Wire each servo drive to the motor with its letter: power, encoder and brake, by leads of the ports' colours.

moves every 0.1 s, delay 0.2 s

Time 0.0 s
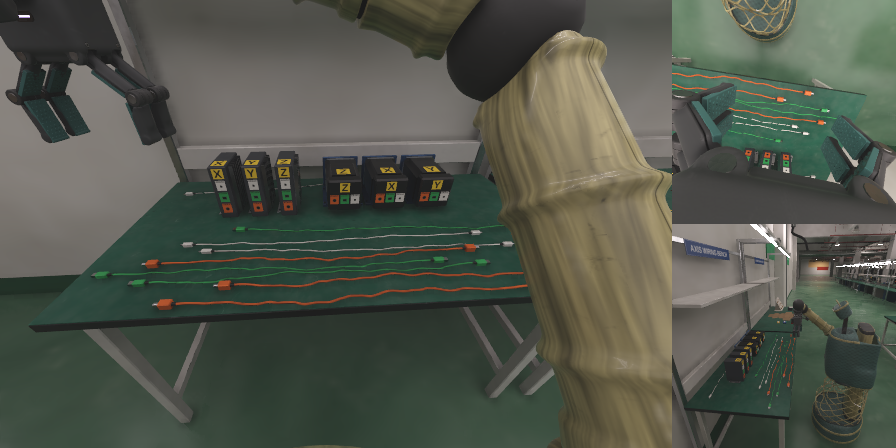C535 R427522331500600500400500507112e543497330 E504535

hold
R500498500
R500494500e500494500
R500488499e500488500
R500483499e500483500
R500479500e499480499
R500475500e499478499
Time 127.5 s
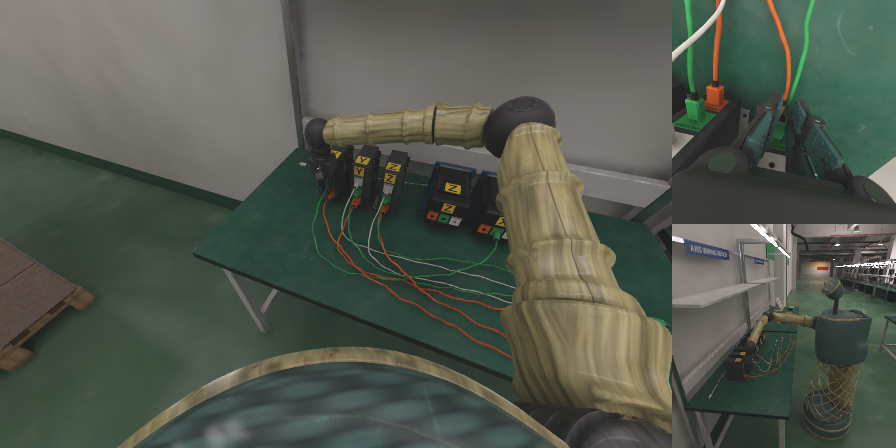C546 R488643431505599513408500538015e588557368 E492547

R500501501501500500500
hold
hold
R501500501
hold
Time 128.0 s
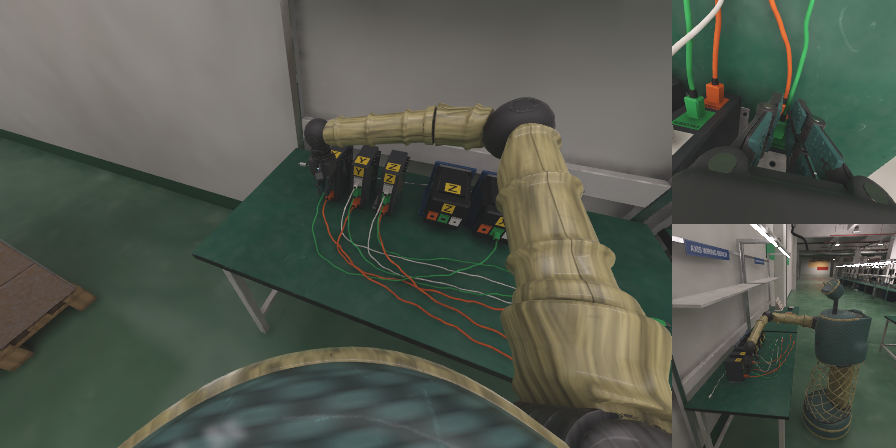C546 R488643431505599514407500538014e587556367 E492547

hold
R500500500501500500500
R500500499
hold
hold
R499500499500501500510
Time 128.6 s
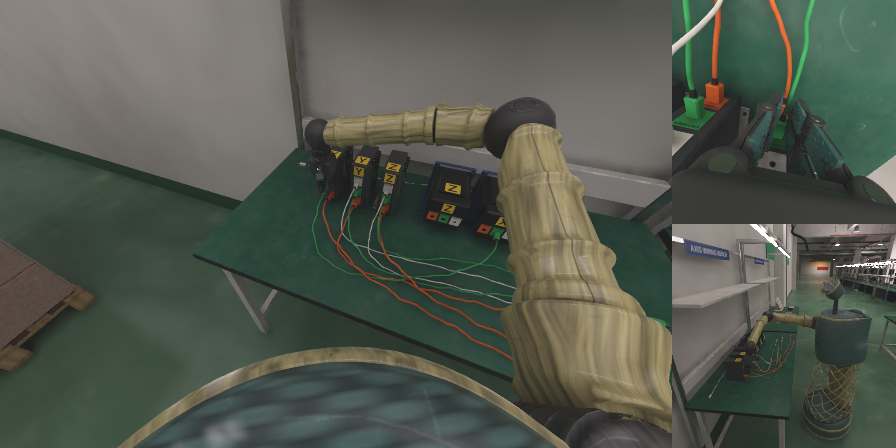C547 R488643431505599514407499538014e588556367 E492547

hold
hold
R500499500
hold
hold
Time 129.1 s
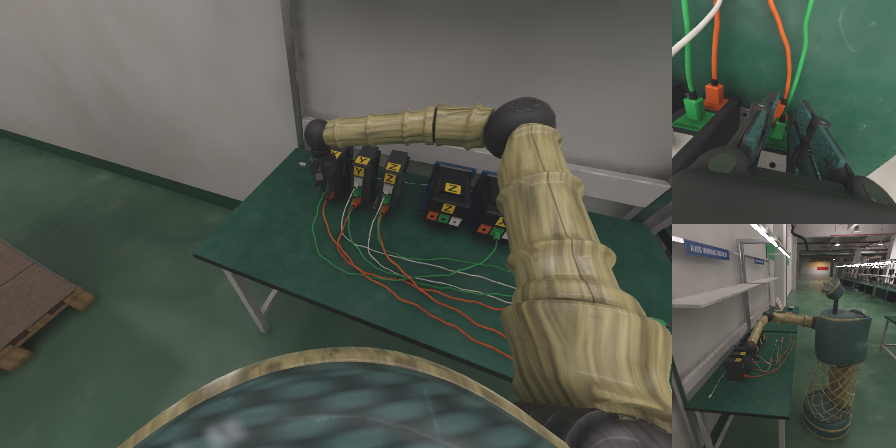C547 R488643431505599514408499538025e588556367 E492547

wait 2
R499489497
R497475493500500500505e501488498
R495459489500501500500e503482496
R495449487499504500500e503475494
R497443487499510500500e501471493
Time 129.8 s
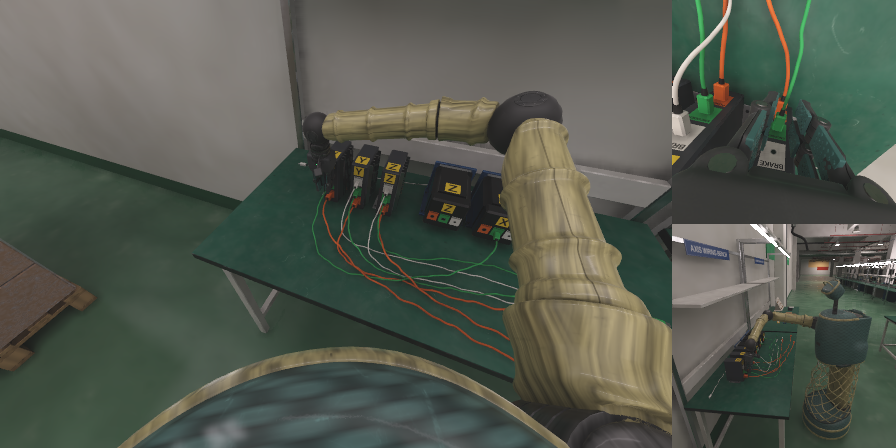C547 R487633428505599514408499539030e589551366 E492547

R500444489498517500500e501471492
R512454496498519501500e507478492
R527466505498519501500e515485491
R543482515498521501500e523494490
R552493523498523501500e527501490
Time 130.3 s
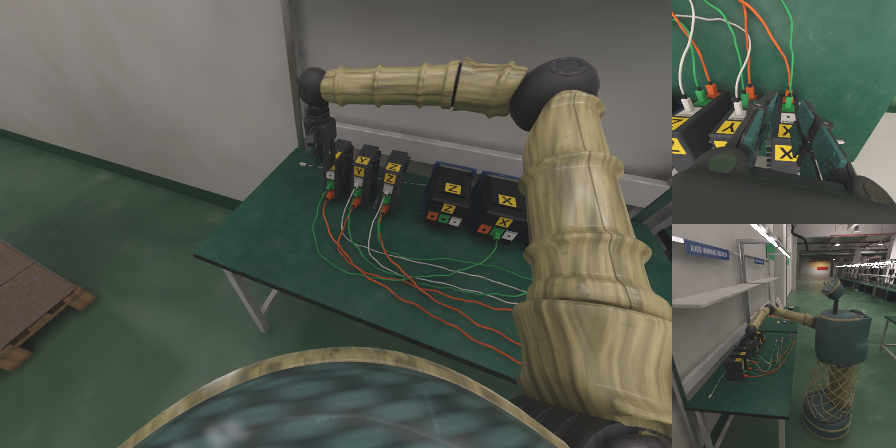C546 R492607425508599510423499564030e593538361 E492547

R556499525498523502500e527505491
R557500525498524502500e526504490
R557500526499524502500e524506491
R556499526499524502500e522507491
R556500525499524501500e519506492
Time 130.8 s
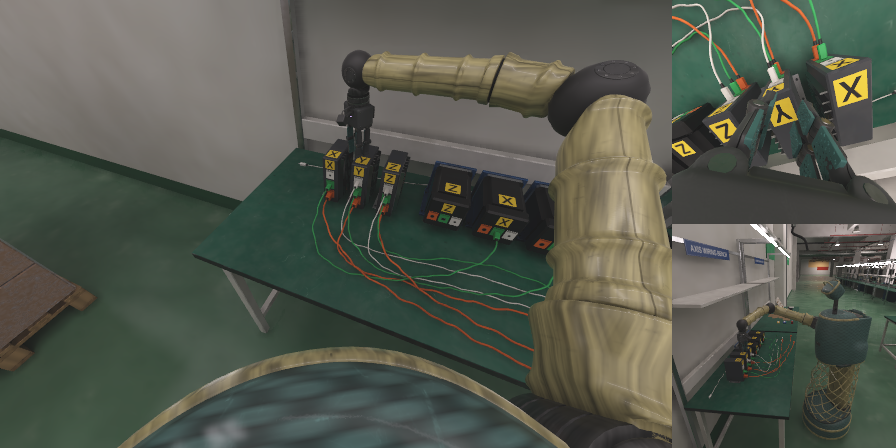C546 R522605438507600503459500591030e608540356 E492547

R556500525500524501500e517506493
R556500526500524502500e516506493
R556500525500524502500e513506494
R556499525501524502500e511504495
R555500526501523501500e508506496
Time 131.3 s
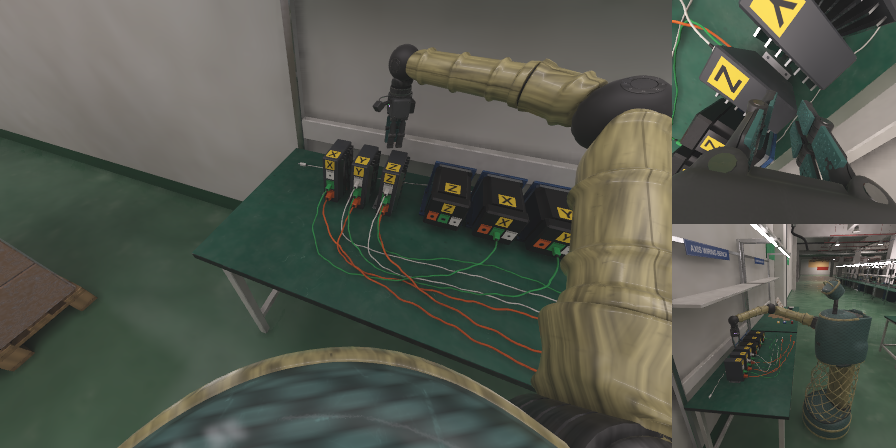C546 R554605453503600499504501600030e617544352 E492547

R553504525501520501500e505509499
R549512523501516501500e503511501
R538527517501510500500e503516502
R524542511e502521504
R510554505e502524504
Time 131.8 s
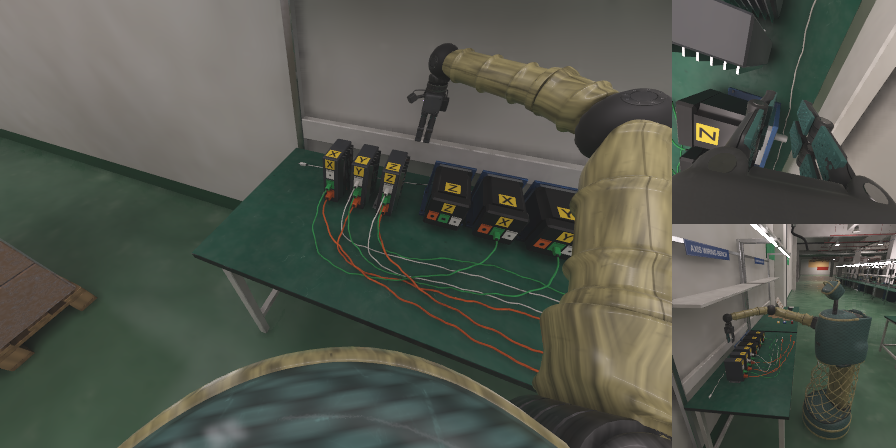C546 R582611465499600499537501593030e619549351 E492547

R502559502e501525504
R499558500e500525504
R498552499501500500500e500523503
R498539499
R499525499
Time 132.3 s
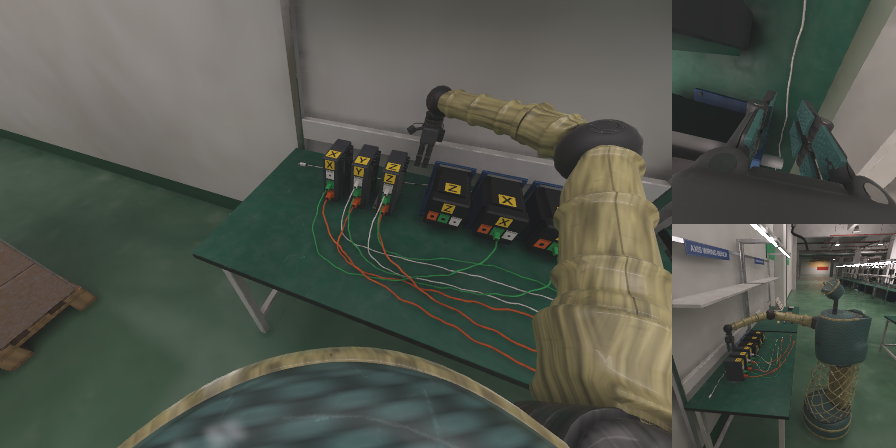C547 R585642467500600499538501593030e619563354 E492547

R499510499
R499502499500500500500
hold
hold
hold
R498507502499496500484
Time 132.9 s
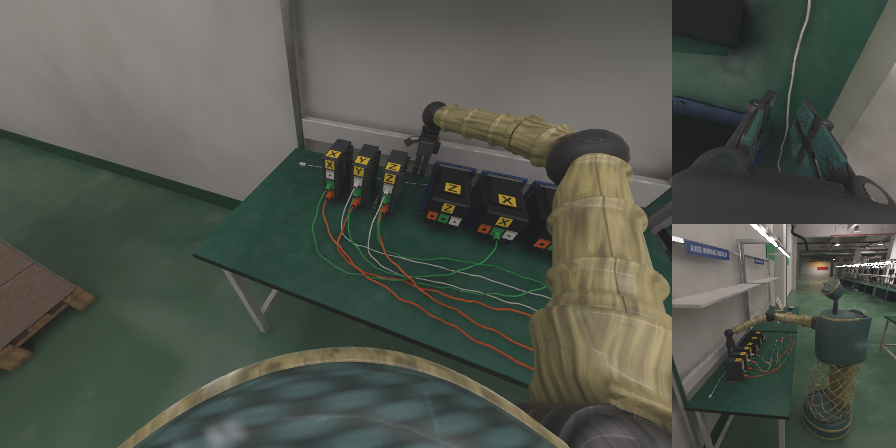C547 R584649467500600500538501593030e619565354 E492547

R496516505498492501500
R495522506497490501500
R496523505497490501500e485518509
R498520503e491516504
R499515501500498500500
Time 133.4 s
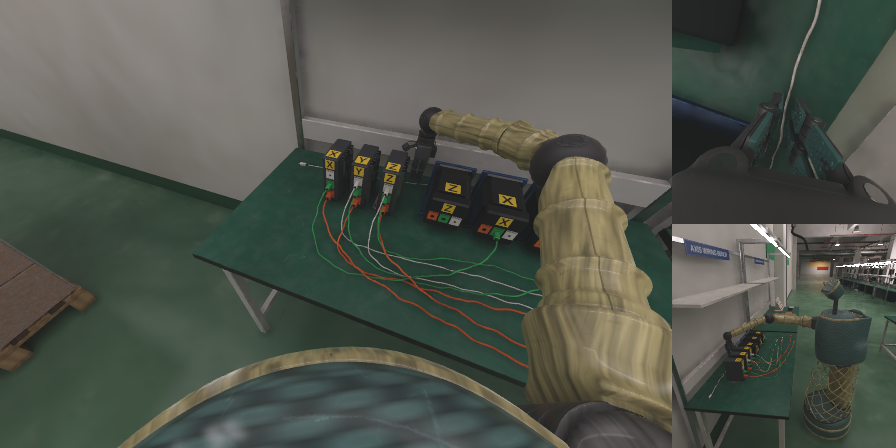C547 R583658469498600495525505597014e613572358 E492547

R500507500
hold
R499500499
hold
hold
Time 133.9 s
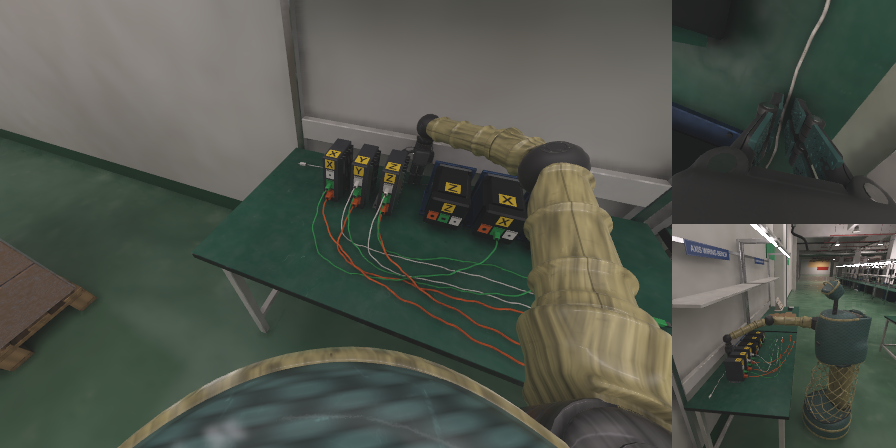C547 R583661470498600495523505597014e611574359 E492547

hold
hold
R500502500
R500504500
R499504500
R499503499
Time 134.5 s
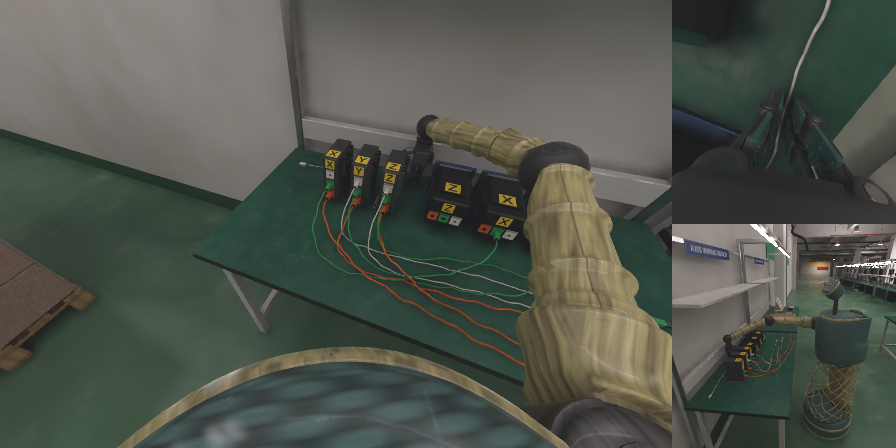C547 R583663470498600495523505597014e611575359 E492547

R499499499
hold
hold
hold
hold
hold
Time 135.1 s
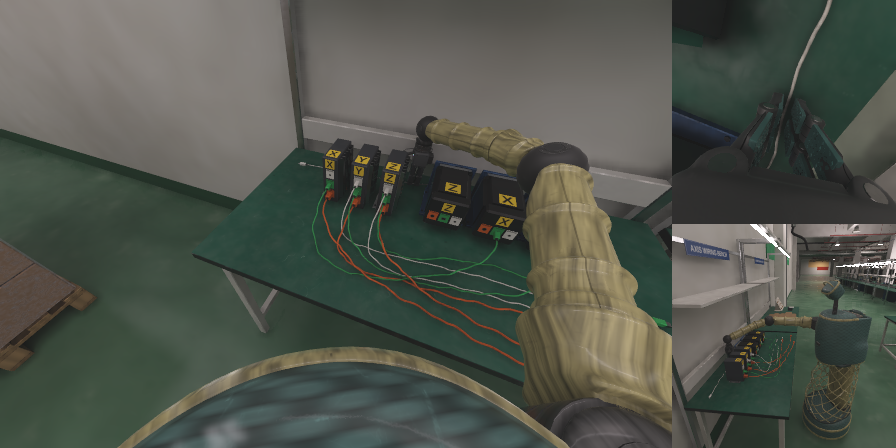C547 R583663470498600495523505597014e611575359 E492547

R500500500500500500486
hold
R499501499
hold
hold
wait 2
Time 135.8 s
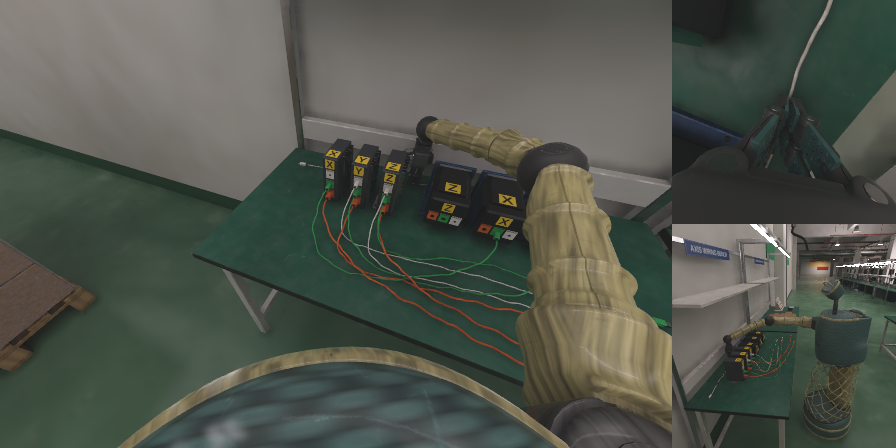C547 R583663470498600495523505597002e611575359 E492547

hold
R499493500501501500500
R499484500
R500475500502501499500
R500469500502502499500
R499463499502502499500e509483494
R500457500504503498500e511479493
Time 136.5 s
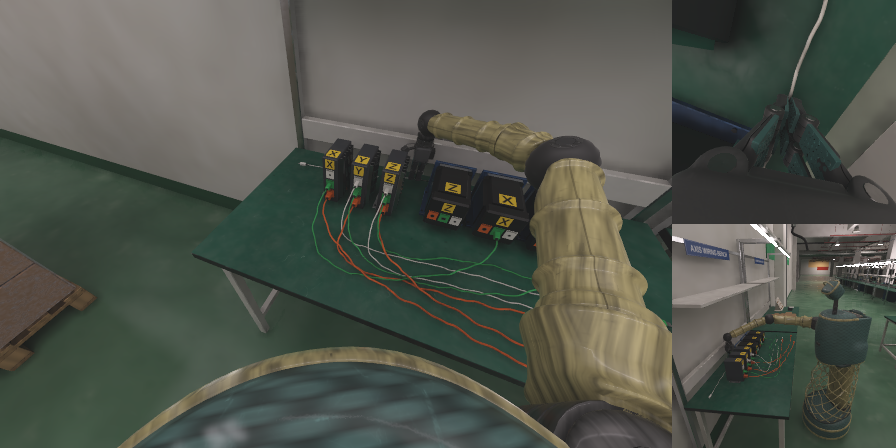C547 R583654470499600498525502597002e614569357 E492547

R501450500508503497500e517473488
R501444500511503496500e520467483
R502440499516504494500e525466478
R502438500520504492500e527466474
R503438500523504492500e526468473
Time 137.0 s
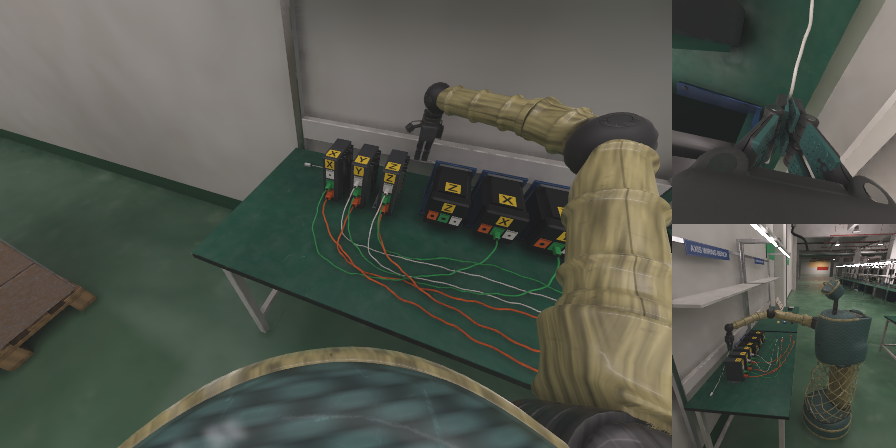C547 R584626470507598516531482594002e624553349 E492547

R504437500524503492500e523471474
R504437500524503492500e521475474
R503437499524503492500e518479477
R502437497523501490500e516482478
R500438494521498488500e514483479
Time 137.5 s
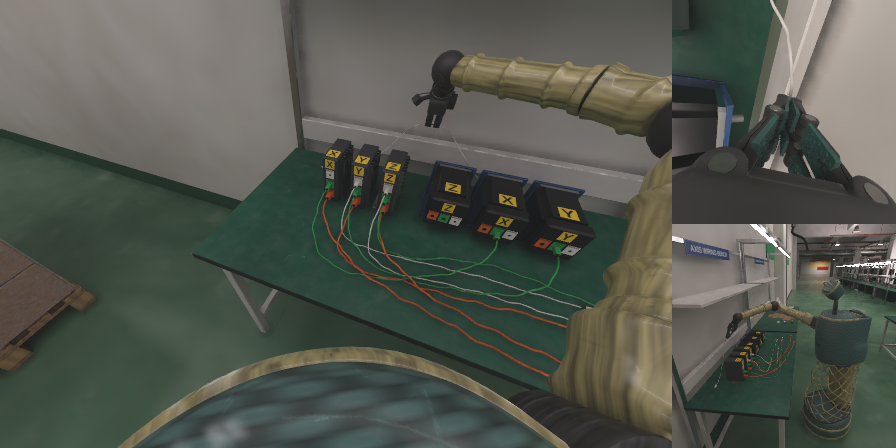C547 R586591470523579557530439573002e636538335 E492547

R496440487515492484500e511482480
R493443479507487479500e510480479
R489449468498482473500e508477478
R484456460490478468500e506474478
R481461456486476466500
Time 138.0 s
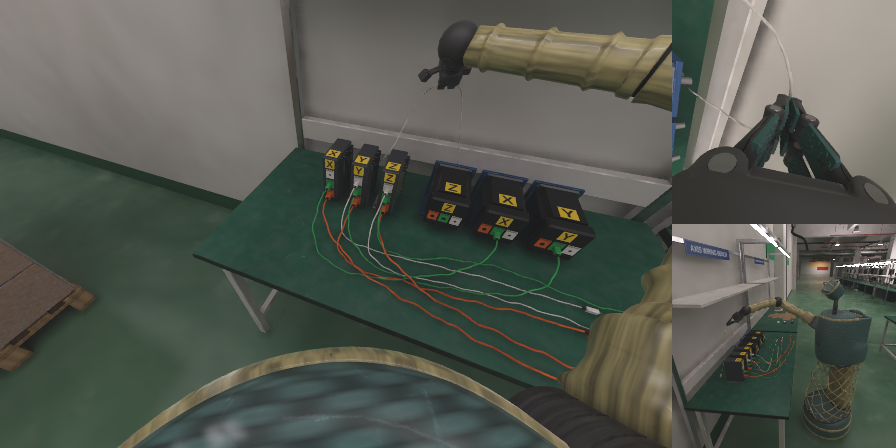C547 R584559460531555577491421560002e643527323 E492547

R480465454484476466500
R480466452483477469500
R480466452482478472500e500476479
R479465452482479475500e499477480
R479466453483481478500e497477482
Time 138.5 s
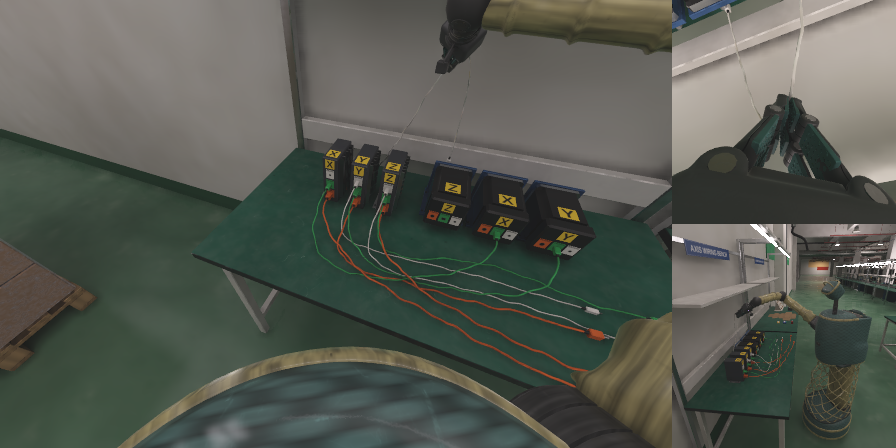C546 R573539434530557576426464557002e645513310 E492547

R479466452485485484500e496478483
R478467451488489489500e495479483
R478469450490493494500e495480484
R478471449492497498500e495481484
R477475447494499501500e495483484
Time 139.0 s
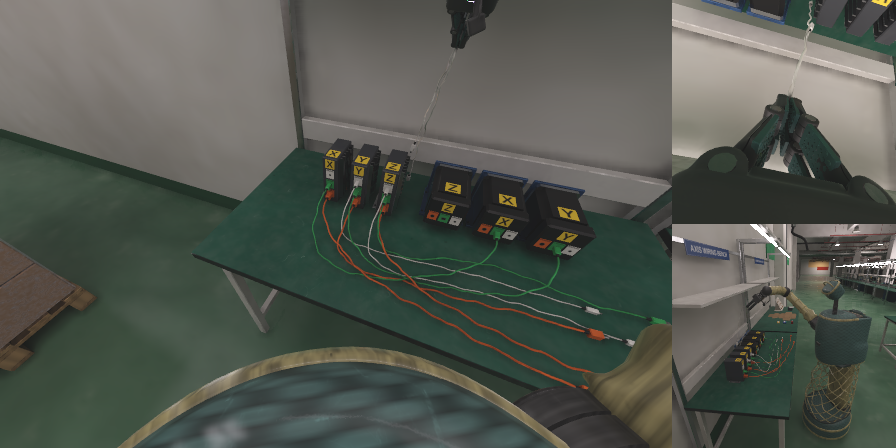C546 R562521408528566570408498539002e644502300 E492547

R476479446495500501500e496484484
R475483445497500501500e495484485
R474487444498500501500e495484484
R473490445e492483485
R469492448e487480488
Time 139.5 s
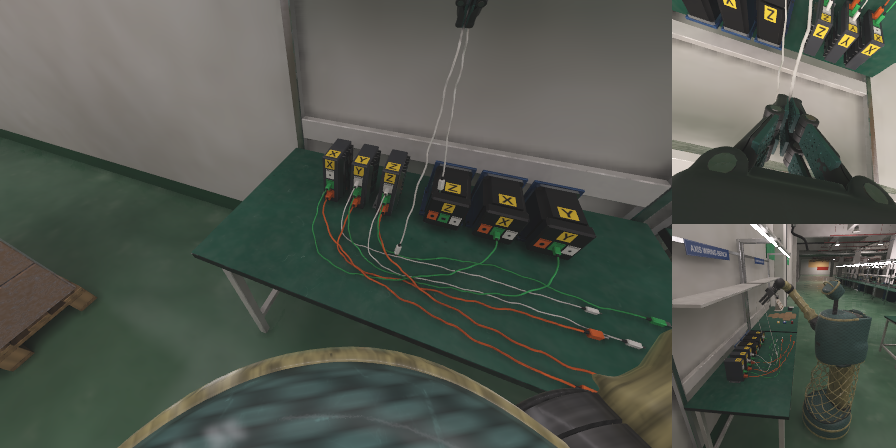C546 R550510378527570566407500538002e642493290 E492547

R458495460e475473496
R447497475e462467504
R440499495497500500500e452466513
R438500510e446470521
R440501519498500501500e445475525
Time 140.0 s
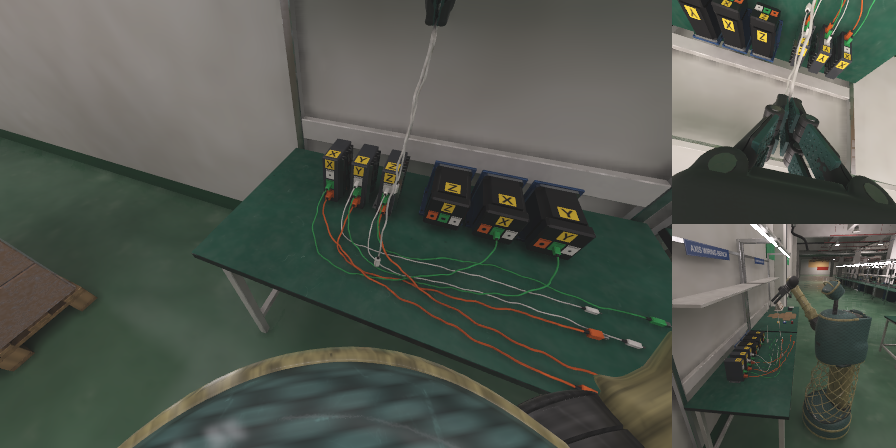C546 R526507360527571565408500538002e626478289 E492547

R441501524e445480526
R441501525499500502500e444484526
R440501525e444488525
R441502526499499501500e444492524
R441502526e443495523
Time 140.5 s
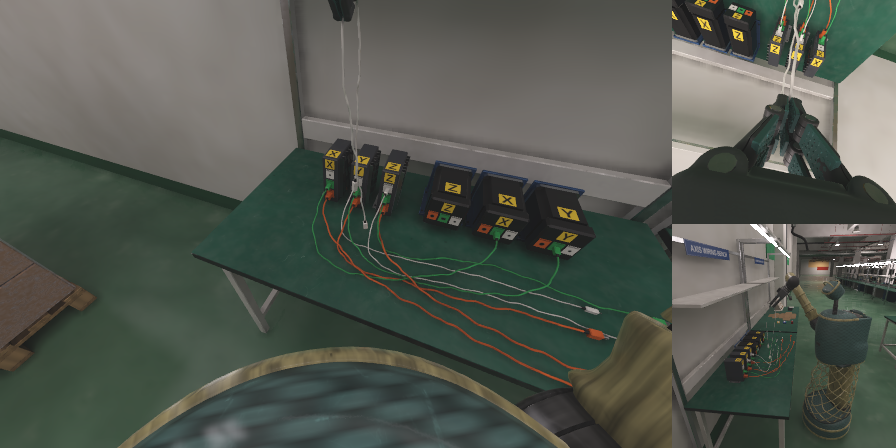C546 R494507372527573563408500539002e595467303 E492547

R441502526e443498523
R441502526499500501500e442501522
R442505526e443504521
R443508527499499501500e444508521
R444511528498499502500e445513521
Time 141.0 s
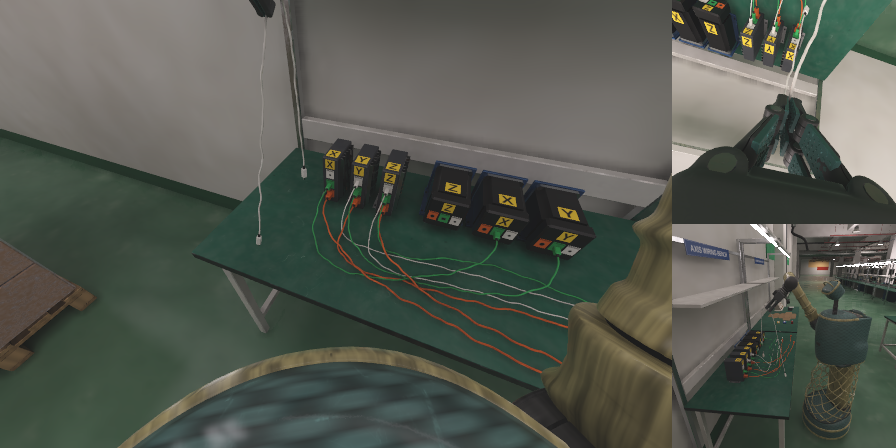C546 R463508386527574562408501539002e563466315 E492547

R446513529498499502500e446517521
R451515528497499502500e450519520
R456516525497500502500e455520518
R462516522497500502500e462520516
R468515519498499502500e467518513
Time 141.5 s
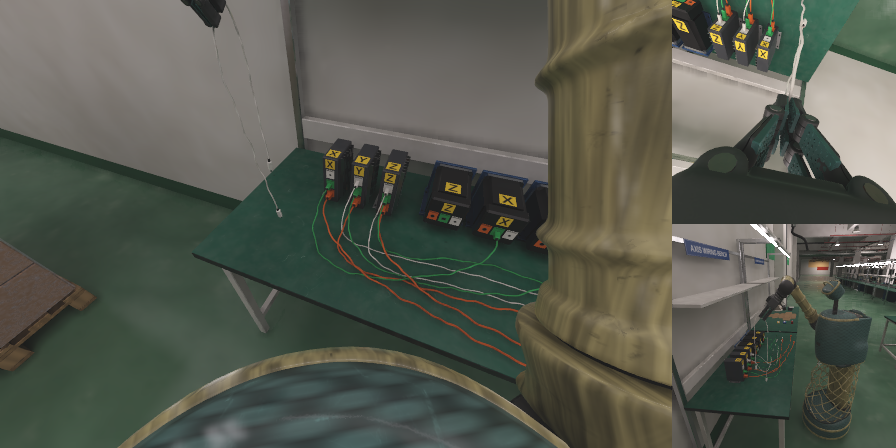C547 R436515401525578558408501539002e535475325 E492547

R474513516498499502500e474516510
R479511513498500502500e478515509
R485508509
R489506506499500501500
R495502503
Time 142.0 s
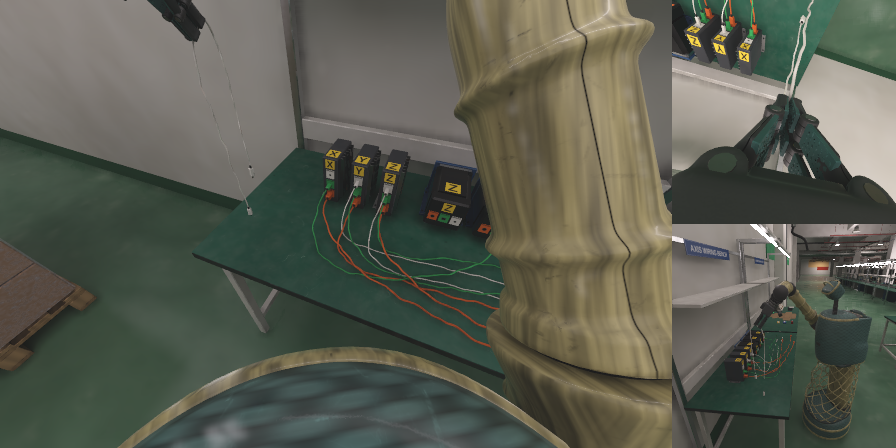C547 R423522409523581554408500538002e520483330 E492547

hold
hold
hold
hold
R499502499e501496502
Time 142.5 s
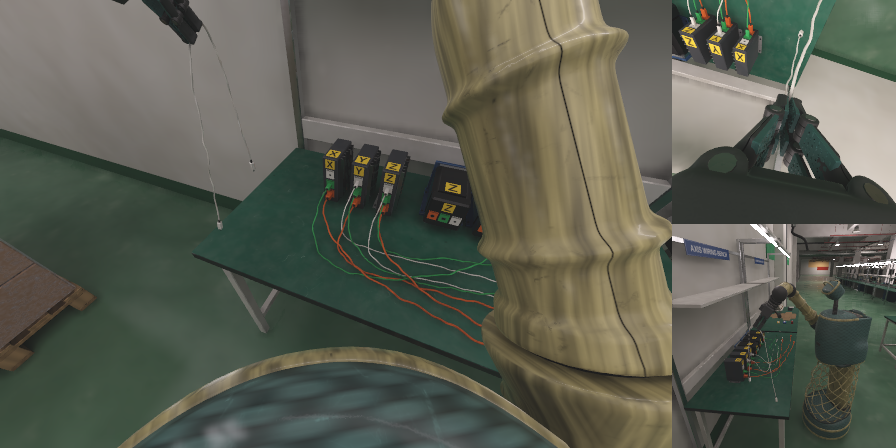C546 R422522410522581554408500538002e519484331 E492547

R498512499497500501500
R498525498493499502500
R502539498491499503500e511515518
R508545498490500504500e519517522
R515546496490500505500e525515521
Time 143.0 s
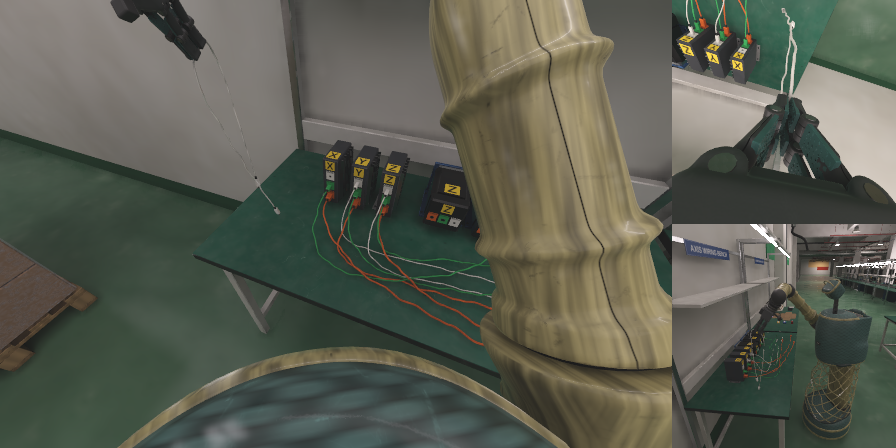C546 R421534410520586547407500538002e522488336 E492547

R520543494491500504500e530513519
R524541491492500503500e533512517
R527539489493500503500e534510514
R529538488494500502500e535510512
R530535486495500502500e535509510
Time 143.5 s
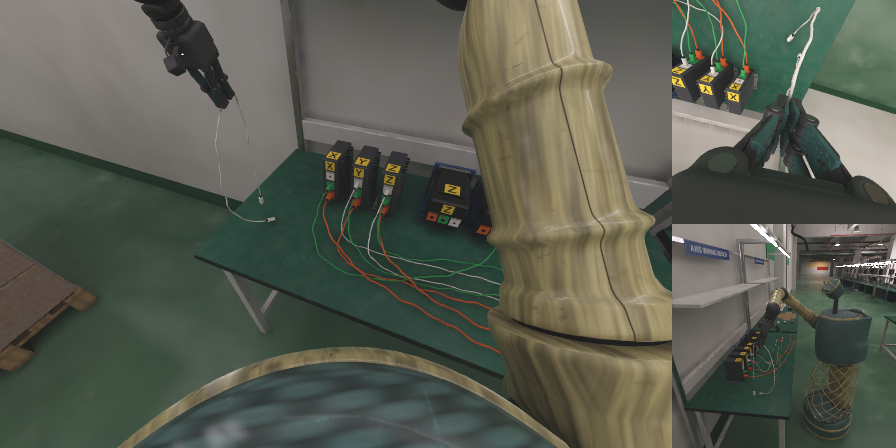C547 R433558406513593533407500538002e538495345 E492547

R530534485495500501500e534508508
R531534484496500501500e533508506
R531534484496501501500e534508505
R531533483496501501500e533509505
R531533483496500501500e533510504
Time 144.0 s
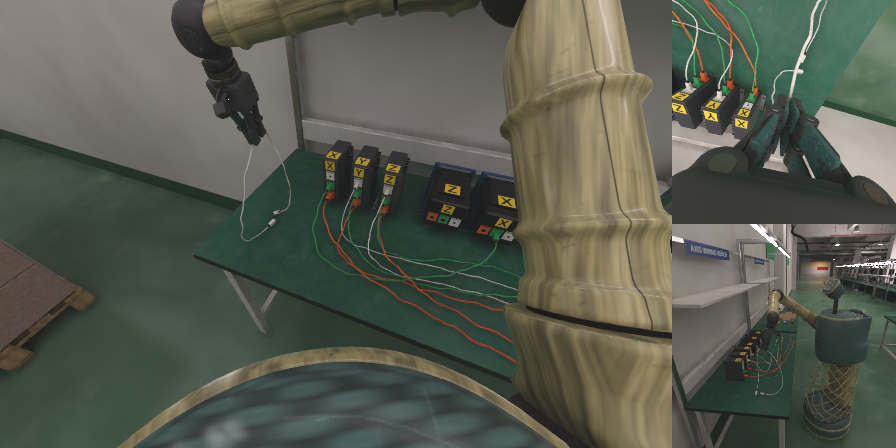C547 R450578397511596526407500538002e557500349 E492547

R532533484496500501500e533511503
R532533484496500501500e532512503
R532533483496500501500e532513503
R531534483497500501500e531513502
R531533484497500501500e530514501
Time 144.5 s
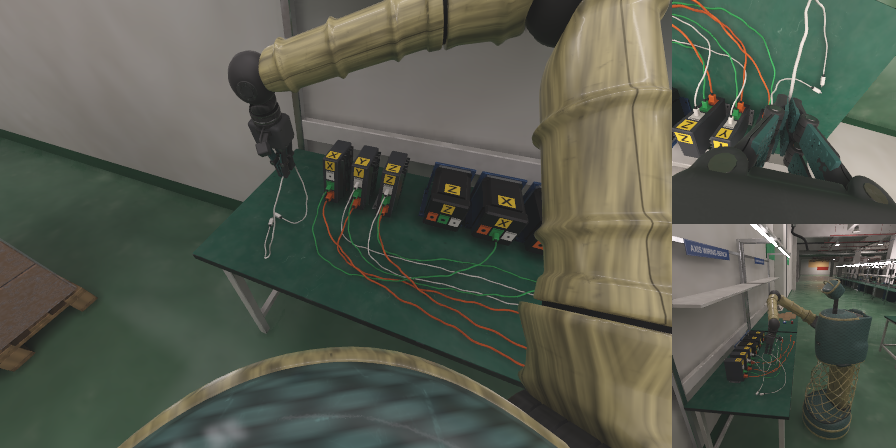C547 R467597388508598520407500538002e575506351 E492547

R531533483496500501500e530515500
R532533483496500501500e530516500
R531533484496500501500e530516499
R531533484497500501500e529518499
R531533483497500501500
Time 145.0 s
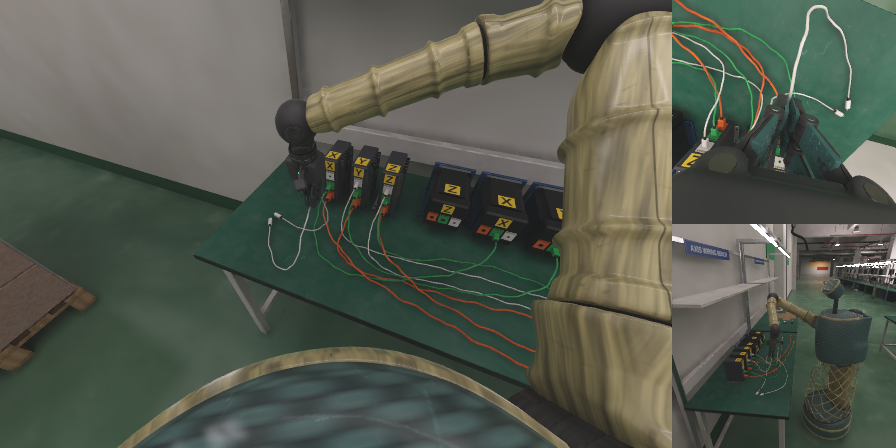C546 R485615379506599514407500538002e592514351 E492547

R531534483496500501500
R531534484496500501500e528519497
R530534485497500501500e529522497
R529536485497500501500e527524497
R528537486496500502500
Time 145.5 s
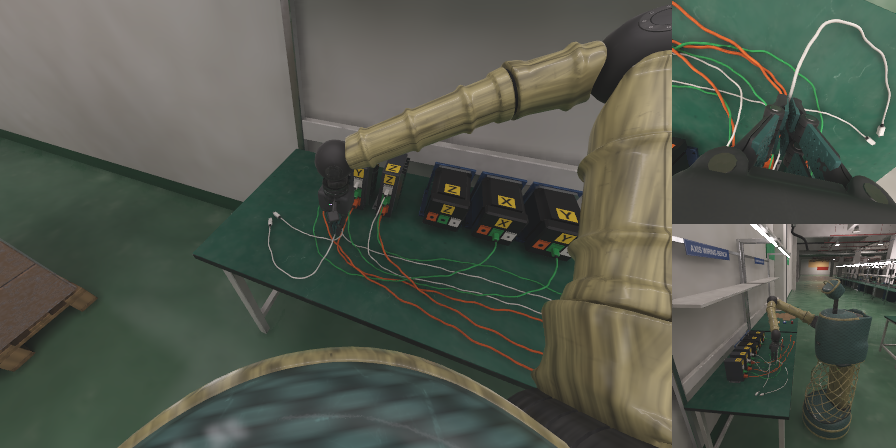C546 R502634370503600508407500538002e608525350 E492547

R525539487496500501500
R522538489497500501500e516523499
R516532493497500501500e513521500
R510522496e509514500
R504511497
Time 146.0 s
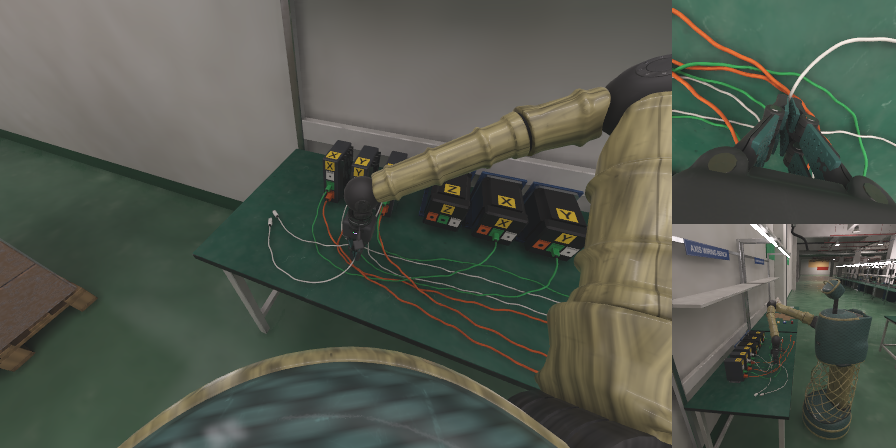C547 R515655364500600501407500538002e619537348 E492547

hold
hold
hold
R500500500500500500532
R500500500
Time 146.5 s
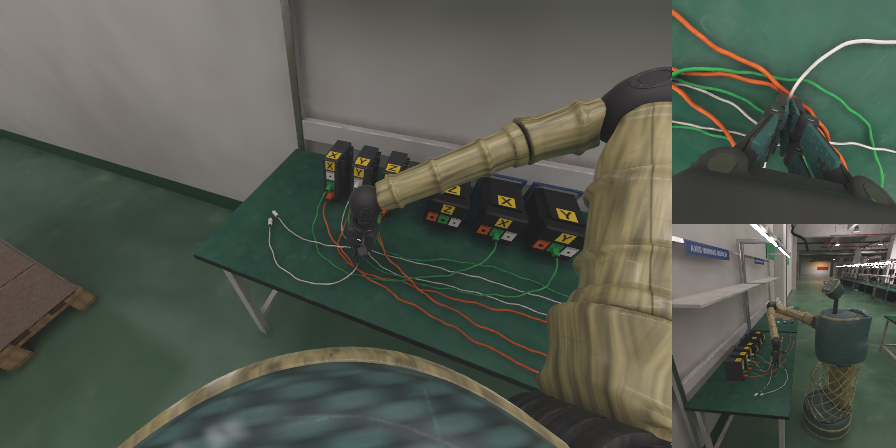C546 R516657363500600501407500538002e619539349 E492547

hold
hold
hold
hold
R500487500499500500525
R499474501499499500500
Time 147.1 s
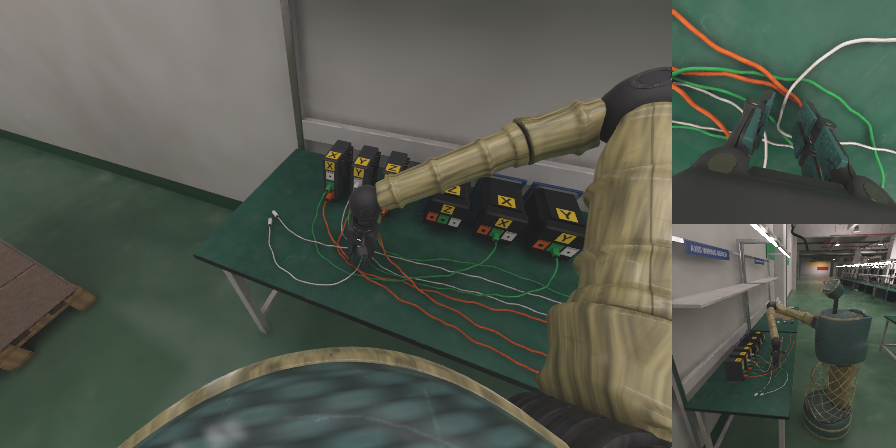C547 R516658363500600501407500538034e619539349 E492547

R493465504499495500500e502484493
R485463510500490500500e496485497
R474469520500487500500e480487507
R463479528500485500500e467491516
R454489534500484500500e457498523
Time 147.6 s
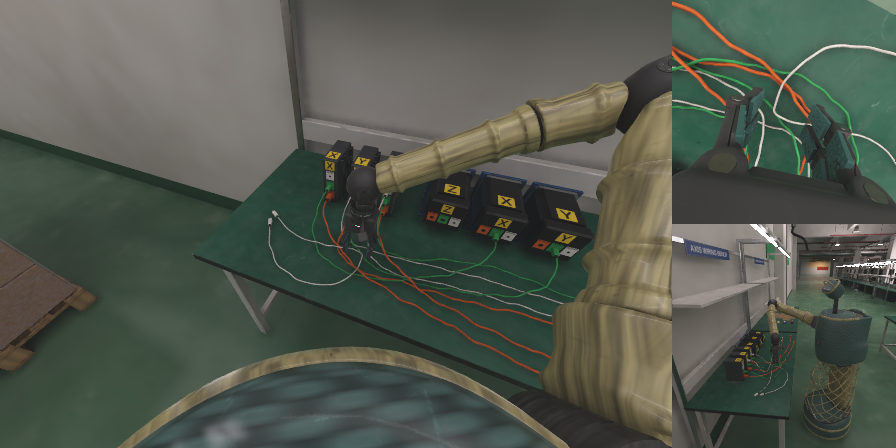C546 R512642367500600500404500528060e617531347 E492547

R450497537501483500500e451505526
R449500539501482500500e450508525
R449500539501481500500e450511523
R449500539501481501500e452512520
R449501539501482501500e451514518
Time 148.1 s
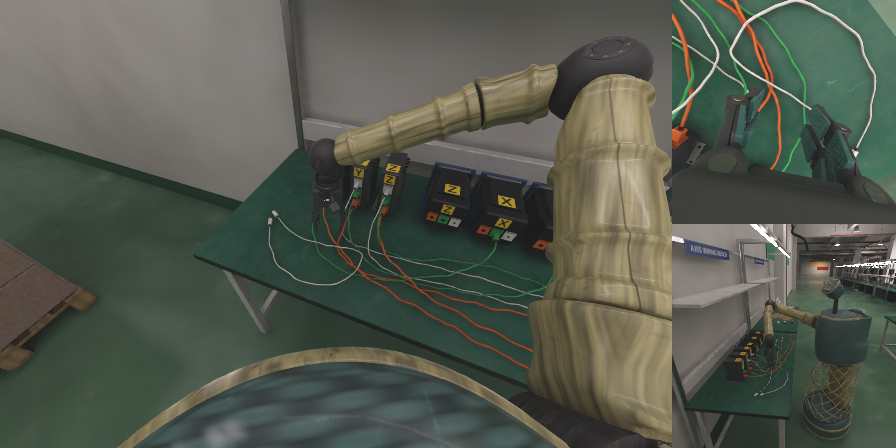C547 R486638386501600500400501495060e591533360 E492547

R449502539502482501500e451516516
R449504539502482501500e450519514
R450510538502482501500e449524513
R453519536501482500500e449529511
R459527532501485500500e453530508
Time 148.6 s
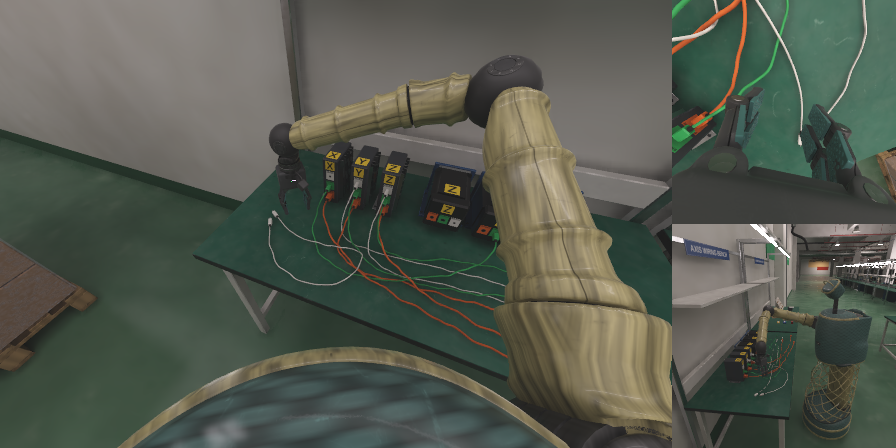C546 R458639408500600500408500461059e563543369 E492547

R466533527502488501500e460532506
R476528519502493501500e472525503
R486519512502497501500e483515501
R494509506e494506500
Re500502500
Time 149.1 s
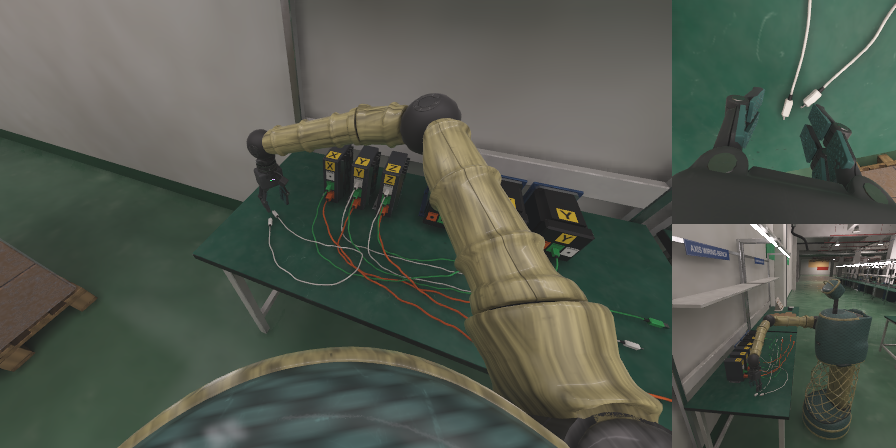C547 R439653422499600500419500441060e543558372 E492547

hold
hold
hold
R503505493500500500463
R505510487
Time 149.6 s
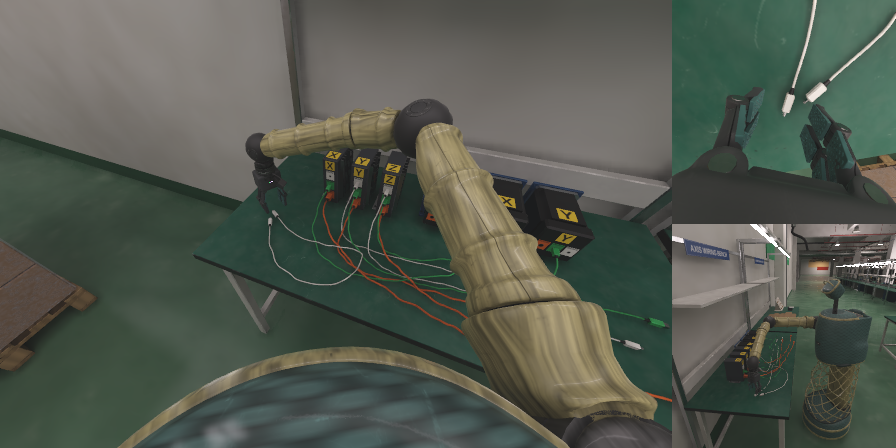C547 R439654423499600502419500441060e542558372 E492547

R506513488500501500500
R505515491e506506501
R503517493e505509501
R502516496e502509501
R501510498
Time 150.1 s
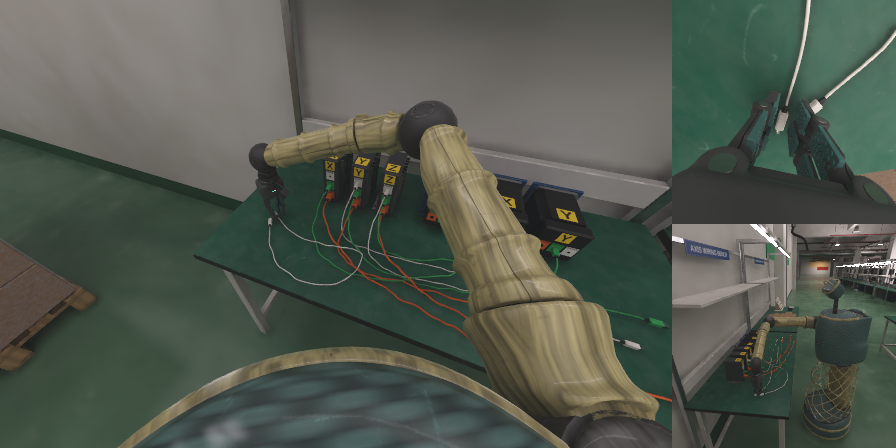C547 R441662417499600502419500442023e546560372 E492547

R500506499
hold
R500503500
R500503500500500500490
R500503500500500500490
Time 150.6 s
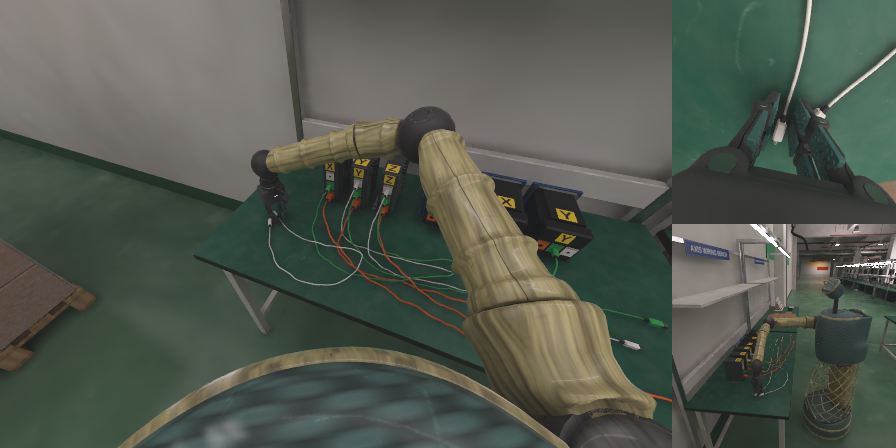C546 R441665417499600502419500442022e545562373 E492547

R500503500500500500490
R500502500500500500493
R500502500501500500493
R500502500501500500494
R500502500500500500500
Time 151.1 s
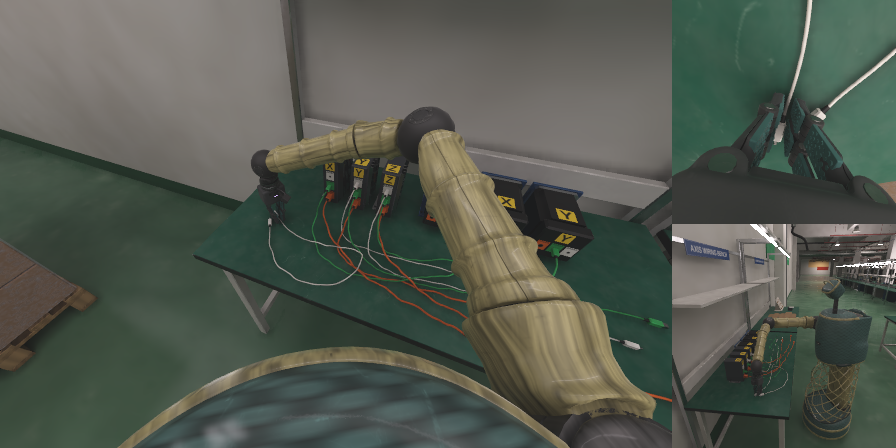C546 R441665417499600502419500442012e545562373 E492547

hold
hold
R503490499
R506476498e510485499
R509458497500501500500e517476497
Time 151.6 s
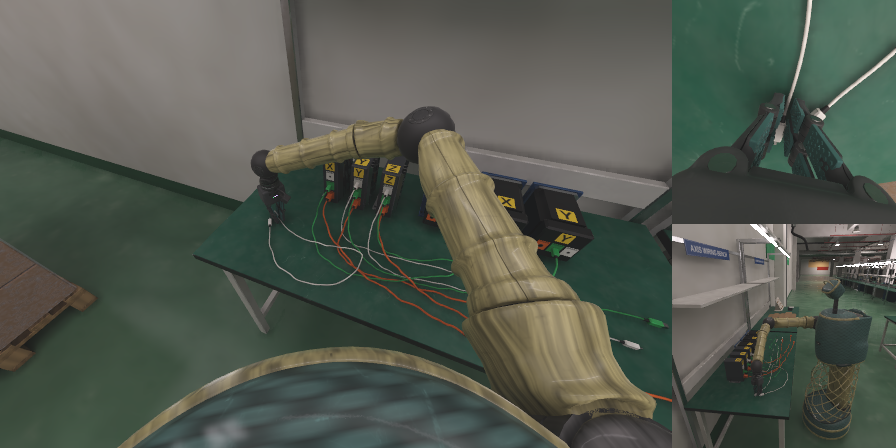C547 R442664416499600502419500442012e546561372 E492547

R512447496500502500500e520468495
R517442494499504500500e525464493
R523444492499506500500e529466492
R536454489499508499500e539469490
R549468485499510499500e549474488
